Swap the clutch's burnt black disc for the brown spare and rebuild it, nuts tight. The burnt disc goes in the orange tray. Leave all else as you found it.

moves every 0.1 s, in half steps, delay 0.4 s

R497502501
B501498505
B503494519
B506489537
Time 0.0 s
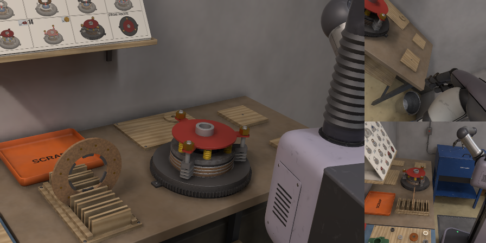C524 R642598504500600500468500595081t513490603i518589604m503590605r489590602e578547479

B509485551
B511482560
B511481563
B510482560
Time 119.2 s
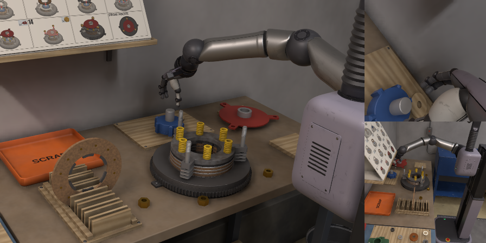C524 R503635596507600505443500582056t512505604i520574606m505573605r492534555e584576543

R523490382491564505500e479464472
R524496380490566504500e475476472
R526498381490566502500e470482473
R524500380490566502500e467486471
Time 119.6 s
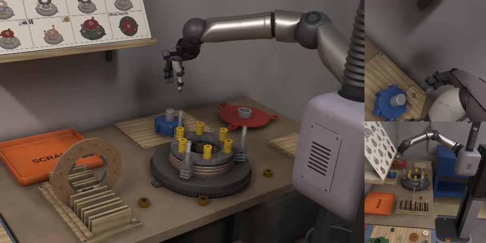C524 R506623580505600499470502595056t512505604i520574606m505573605r492534555e586564540

R524498380490566504500e467488471
R524500380490566504500e467492471
R524500380490566504500e466494473
R526500381490566504500e468496474
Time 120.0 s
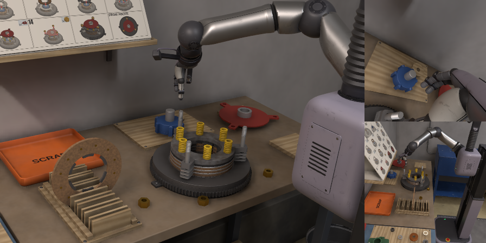C524 R509623562501600493504507600056t512505604i520574606m505573605r492534555e584558534

R523504386490562504500e469500476
R518526410490550502500e469512485
R513548438493534501500e469524496
R507564466e470534505
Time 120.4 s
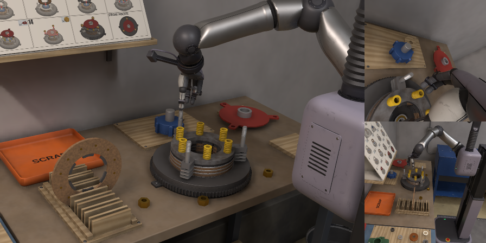C524 R513622542494599489542513590056t512505604i520574606m505573605r492534555e581554529

R504564484e473536508
R503544493
hold
R502508496
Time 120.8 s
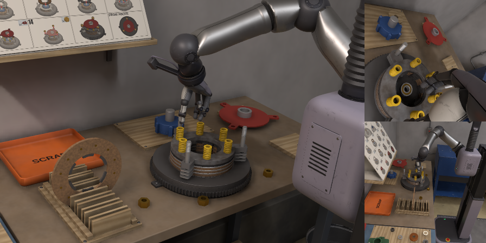C524 R516628530489599487561517577056t512505604i520574606m505573605r492534555e577555527

hold
hold
hold
hold
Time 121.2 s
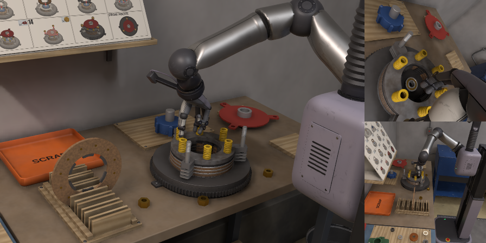C524 R516634529490599487562517577056t512505604i520574606m505573605r492534555e576557528

R501500498
R503500499
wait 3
R501518498
R500536500
R500550500
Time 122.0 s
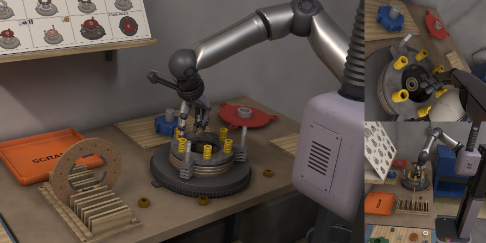C524 R516634530490599486562517577056t512505604i520574606m505573605r492534555e576557528

R502554501502502501500e479540509
R503552499
R503546497
R502536496500500500500
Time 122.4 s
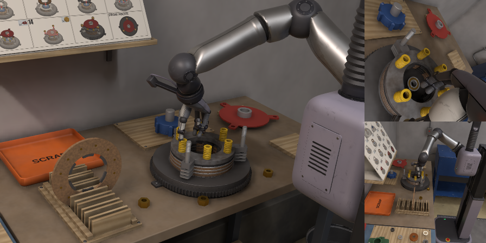C524 R516638530490599486562517577056t512505604i520574606m505573605r492534555e574559528

R502526496
R497518492
R493512486
R488510482
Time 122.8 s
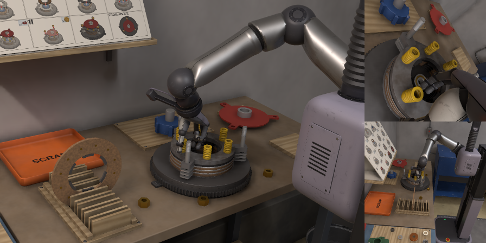C524 R516647530489599487562517576056t512505604i520574606m505573605r492534555e572563529

R487506479
R487506479
R486506477
R486506477m500493500
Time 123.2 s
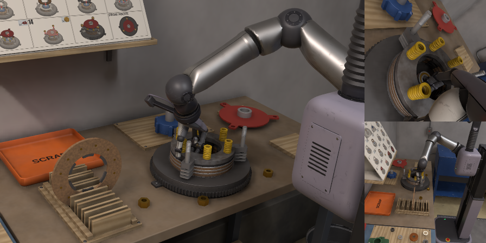C524 R515649529489599487563517576057t512505604i520574606m505575605r492534555e570564528

R486506477m500490501
R487506479494498504500i499496500m500486501
R490504483491498507500m500484501
R493504486487500510500i499492500m499481500e511516522
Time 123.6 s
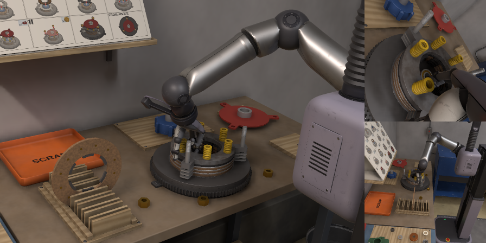C524 R513649527490599488563516576062t512505604i520577605m505583604r492534555e568565526

R494502489484500513500i499491500m499478500e518516529
R496500490482500517500i499490500m499476499e525514534
R496498490480498518500i500490500m499474498
R496496490480498518500i500490500m499473498
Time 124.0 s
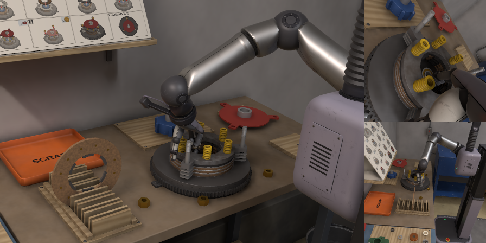C524 R513648526489598486562518576065t512505604i520579605m506585605r492534555e568565526

R496494490481498516500i500490500m499471497
R496492490483500515500i500490500m500470496
R496490490483500515500m499472495
R498486490483500515500i500489501m499477495
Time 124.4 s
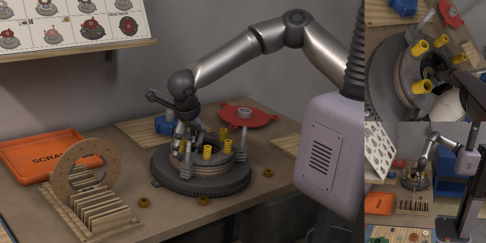C524 R513647527481596477561529574063t512505604i520576605m505583605r492534555e574565531

R498484490483500515500
R498484490486500514500
R498484488489498511500
R496484488489498511500
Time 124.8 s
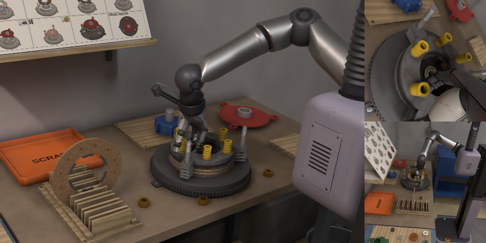C524 R514646528475591469558540571057t512505604i520575605m506574606r492534555e579564535

R496484488490500509500m499480495
R496488488488500508500
R496488488488500508500i500495500m499481495
Ri500502500m500510502
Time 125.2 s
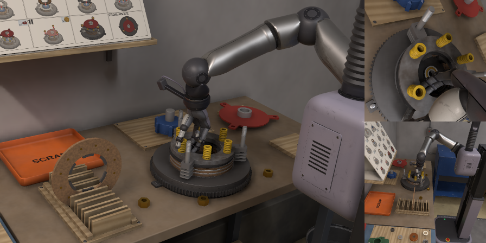C524 R514644529469588463555548568054t512505604i520571606m506572606r492534555e584564538

Ri500503500m500518504
R500500500499500502500i500504499m500517503
Ri500504499
hold
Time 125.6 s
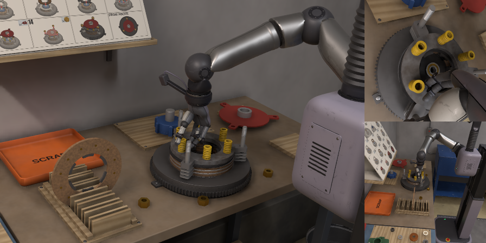C524 R513641527466584457553555565045t513505604i520568606m505556602r492534555e587564540

R502502496503500499500i500502500
R502506496515500489500e467508486
R502510496529500477500
R504508500536500471500
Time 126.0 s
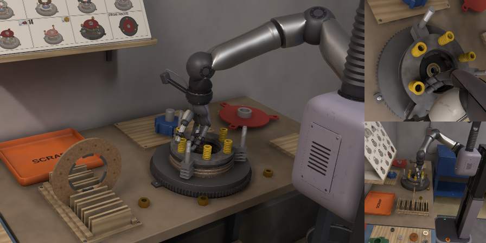C524 R513641527465583457553555564055t513505604i520573605m505573605r492534555e587564540

R510504506533500473500
R511500509523500481500
hold
hold
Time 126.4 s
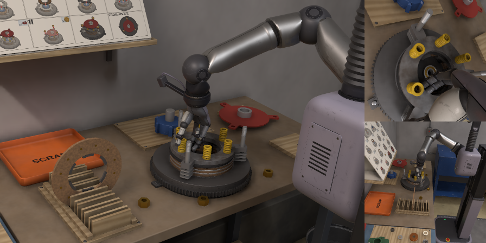C524 R514643528474591468558541571056t513505604i520574605m505573605r492534555e581563536

hold
hold
R502502496510500491500
R503504497517500485500e463516480
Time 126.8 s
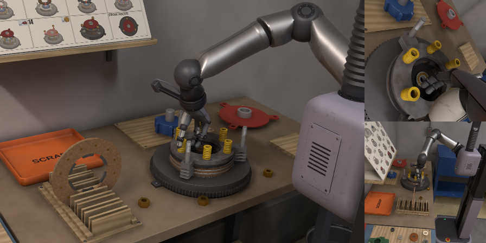C524 R515643530482596478560529574056t513505604i520574605m505573605r492534555e578561532

R502516496517500485500
R502530496512500492500
R501534498506500496500
R501528498
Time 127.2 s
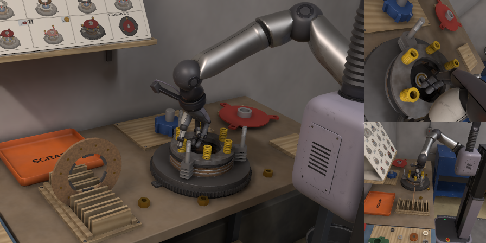C524 R516643530486597482561523576056t513505604i520574605m505573605r492534555e575561531

R497518492
R494514484
R489510480
R487508479
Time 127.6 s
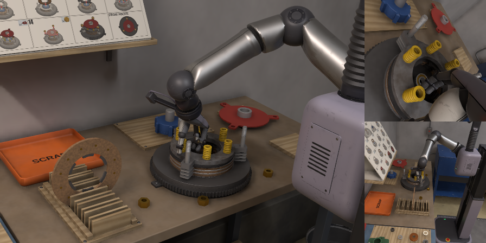C524 R516648530490599487562517577056t513505604i520574605m505573605r492534555e572563529

R487506479
R489504480e484522498
R489504480
R487504479497500501500m500495501
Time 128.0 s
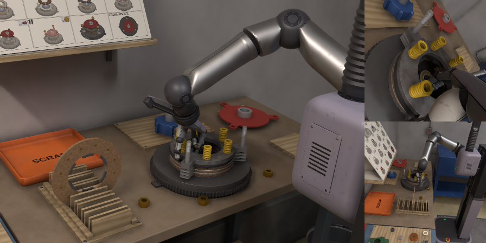C524 R514649528490599487562516577057t513505604i520574605m505574605r492534555e569565527

R490504483494500504500i500496501m500493501
R493504486492500508500i500494501m500490501
R496502490489500511500i500491501m500488501
R496500490486500512500i500490501m500486500
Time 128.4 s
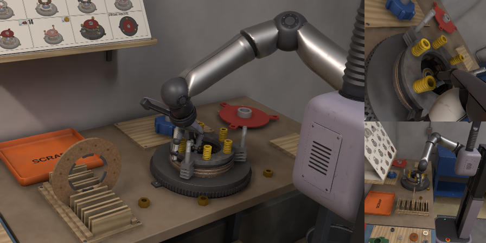C524 R513649526490599488562516576062t512505604i520578605m505580605r492534555e567566526

R497498492481498514500i500489501m500485500
R497496492481498516500i500488501m500484500
R497494492481498516500i500487500m500482499
R497494492483500515500i500487500m500481499
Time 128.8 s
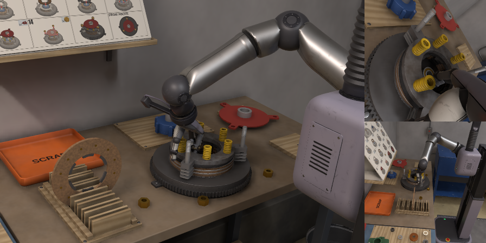C524 R513648526486598484562521575063t512505604i520579605m506581605r492534555e569565528

R497490492483500515500i500487500m499481499
R497486492485498515500i499487500m499480498
R497484492485498515500m499480498
R499484493486498514500i499487499m499479497e528516527
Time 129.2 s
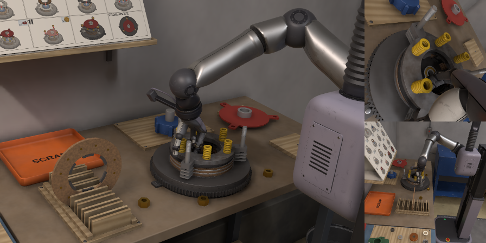C524 R513647527479594474560533573061t512505604i520577605m506579605r492534555e575564532

R499484491486500512500m499479496
R499486491487500510500m499485497
R498486490489500511500i500488500
R496486490490500509500i500490500
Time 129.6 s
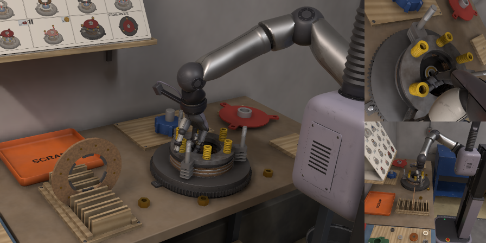C524 R514645528473590467557543570057t512505604i520575605m506574606r492534555e581564536

R496488490490498509500i500492500m498487498
R496488490490498509500
R500494494493500506500i500503500m499497499
R501498498i500503500m501510501
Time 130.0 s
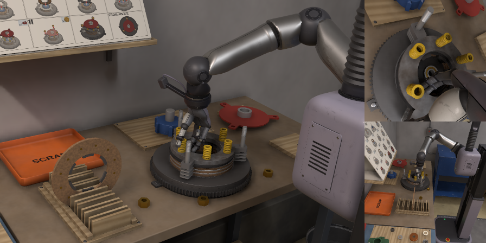C524 R514643529468587462555550567054t512505604i520571605m506572605r492534555e585565539

Ri500504500m501512502
Ri500504500
Ri500504500
R502502496503500499500
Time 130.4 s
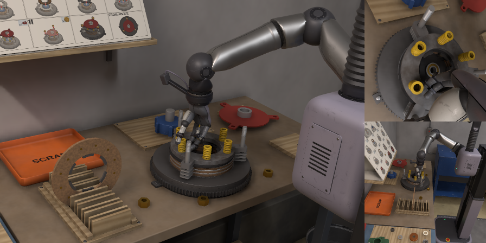C524 R514641527465584457553555565049t513505604i520568605m505565604r492534555e587565540

R502504496514500488500m500501500
R500508496529500477500
R504506500536500471500e434496460
R510504506533500473500
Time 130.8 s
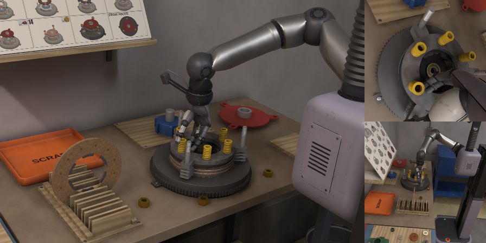C524 R513642527465583457553555565056t513505604i520573605m505573605r492534555e587565540

R511502509523500481500
hold
hold
hold
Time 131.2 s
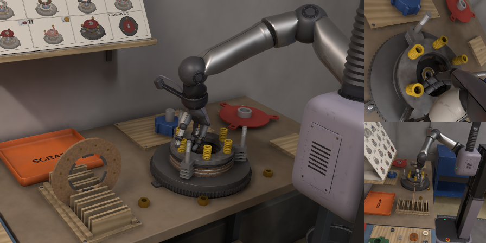C524 R514643529478594473559535573056t513505604i520573605m505574605r492534555e579562535

R502500496
R502500496501500498500
R503500497510500491500
R503504499519500486500
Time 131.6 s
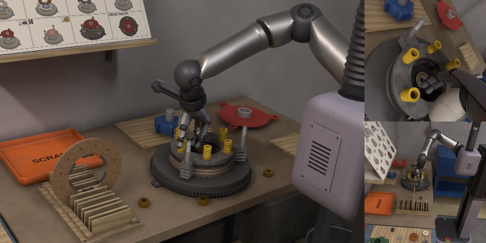C524 R515643530482596478560529574056t513505604i520573605m505574605r492534555e578562533

R502516496516500487500
R500530496510500491500
R502534496
R501528498
R497520492e486528503
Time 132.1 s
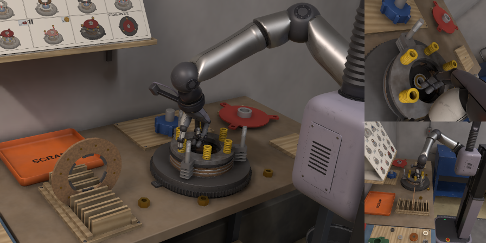C524 R516643530488598485562519576056t513505604i520573605m505574605r492534555e574561530

R493514486
R489512480
R487508479
R489508480
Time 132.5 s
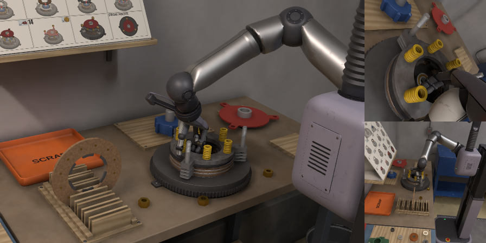C524 R516648530490599487562517577056t513505604i520573605m505574605r492534555e571564529

R489506480
R489504480m500496500
R488502478499500502500m500494500
R491502481497500503500i500496500m500491500
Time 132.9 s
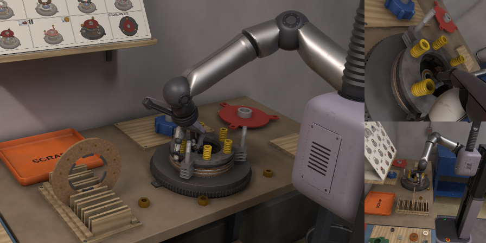C524 R513650528490599487562516577058t513505604i520574605m505577605r492534555e569566527

R493500484493500506500i500494501m499489500
R495498487489500511500i500492501m499486500
R496496490486500512500i500491501m499484499
R498496490483500515500i500490501m499482499
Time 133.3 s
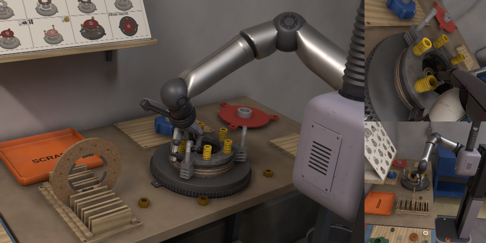C524 R512650526490599487562516576064t512505604i520579605m506583605r492534555e567566526

R498494490481500514500i500489501m499481499e527514533
R498492490481498514500i500488500m499480498
R498490490483498515500i500488500m499478498
R498486490483500515500i500487500m499478498
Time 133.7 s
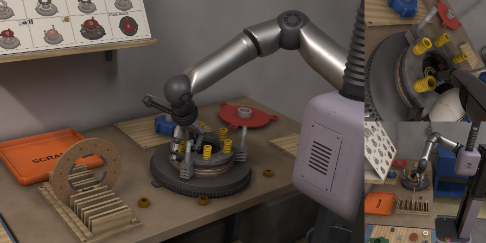C524 R513649527484597481562524575063t512505604i520579605m506582605r492534555e571565529

R498484490484500513500m498478498
R499484491484500513500i499488500
R499482491484500513500i499488500m498477497
R501484492486500512500i499487500m499481496
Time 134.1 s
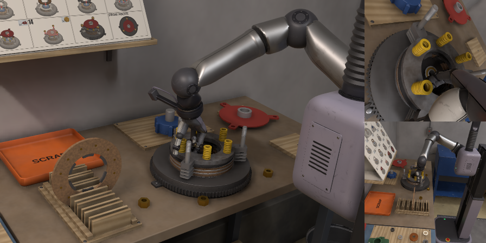C524 R513647528477593473559536572060t512505604i520576605m506579605r492534555e576565534

R499484491489498511500
R498486490489498511500
R496486488489500511500
R496490488488500508500i500493499
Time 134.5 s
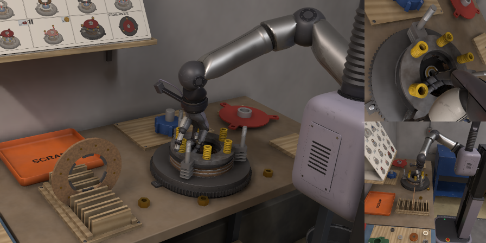C524 R514645528471589465557545569056t512505604i520574605m505573606r492534555e582564537

R496490488488500508500m499484496
R499492491i500499500m499496499
Ri500503500m501512503
Ri500504500m501515503
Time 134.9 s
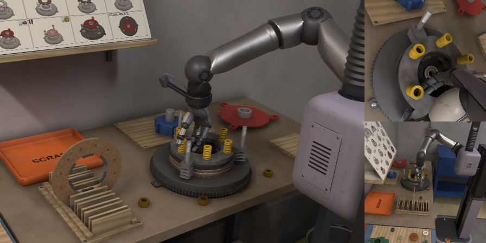C524 R514643528467585460554552566050t512505604i520568605m505566604r492534555e586564539

Ri500505500m501511502
Ri501504500
R502502496503500499500i500503500m500502500
R500506496515500489500i500502500e467506486
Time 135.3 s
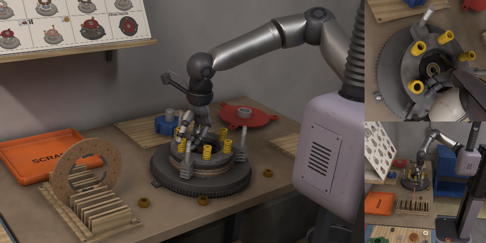C524 R514642527465583457553555564053t513505604i519569605m505570605r492534555e587565540

R500508496529500477500
R504506502536500471500
R510502508535500473500
R511502509523500481500
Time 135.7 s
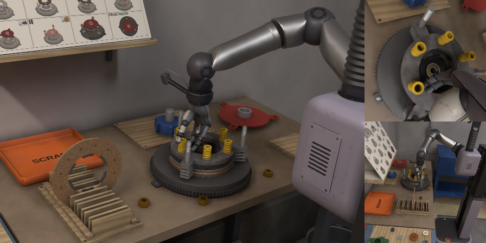C524 R514642528467585459554553566056t513505604i520573605m505573605r492534555e586564540

hold
hold
hold
hold
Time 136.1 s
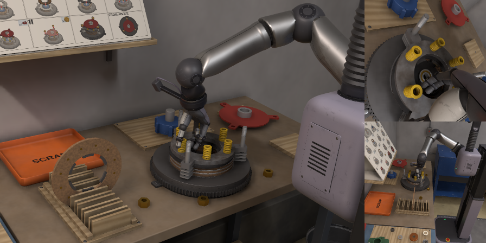C524 R515643530481595476560531574056t513505604i520574605m505574605r492534555e578561533

R502502494510500491500e477516493
R502506494519500486500
R500520494519500486500
R500532496
R502534496
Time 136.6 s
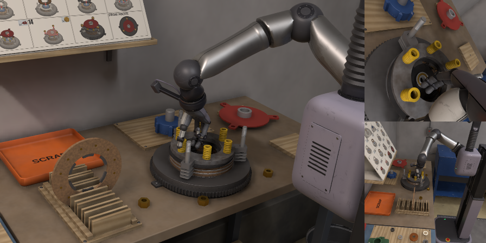C524 R515643530482596478560529574056t513505604i520574605m505574605r492534555e577561532

R502530496
R497520492
R493514486
R489508480
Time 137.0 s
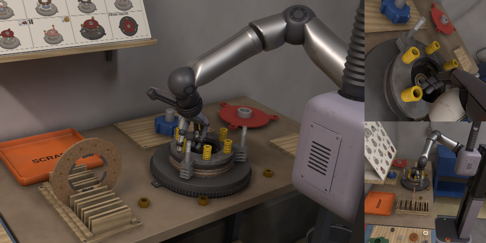C524 R516646530489598486562517576056t513505604i520574605m505574605r492534555e572563529

R487508479
R487506479
R489504480
R489504480e484522496
